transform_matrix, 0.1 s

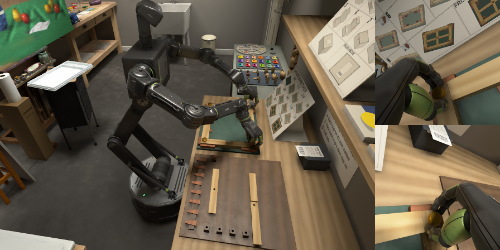R 616 -179 51, 1 0 -100, 83 -56 1, 28, tips 14 26 124, 24 69 126, 6 70 125, -10 42 57, -22 41 52. L 604 174 52, -1 0 -100, -99 -16 1, 25, tips 16 -30 124, 24 -69 125, 6 -71 125, -10 -42 56, -22 -42 51. Base. Camera 470 -1186 926, -16 77 -61, 98 18 -3
right matrix: 0.560 0.829 0.006 0.616 0.829 -0.560 -0.004 -0.179 0.000 0.007 -1.000 0.051; gripper: 0.028; thumb: 0.014 0.026 0.124; index: 0.024 0.069 0.126; middle: 0.006 0.070 0.125; ring: -0.010 0.042 0.057; little: -0.022 0.041 0.052
left matrix: 0.155 -0.988 -0.008 0.604 -0.988 -0.155 -0.002 0.174 0.001 0.008 -1.000 0.052; gripper: 0.025; thumb: 0.016 -0.030 0.124; index: 0.024 -0.069 0.125; middle: 0.006 -0.071 0.125; ring: -0.010 -0.042 0.056; little: -0.022 -0.042 0.051
base: 0.000 0.000 0.000

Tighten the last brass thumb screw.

right matrix: 0.174 0.985 0.001 0.615 0.985 -0.174 0.006 -0.181 0.006 0.000 -1.000 0.051; gripper: 0.030; thumb: 0.015 0.024 0.125; index: 0.024 0.070 0.126; ring: -0.010 0.041 0.062; little: -0.022 0.039 0.057
left matrix: 0.565 -0.825 -0.012 0.606 -0.825 -0.565 0.002 0.173 -0.008 0.009 -1.000 0.052; gripper: 0.027; thumb: 0.016 -0.028 0.124; ring: -0.010 -0.042 0.057; little: -0.021 -0.041 0.052
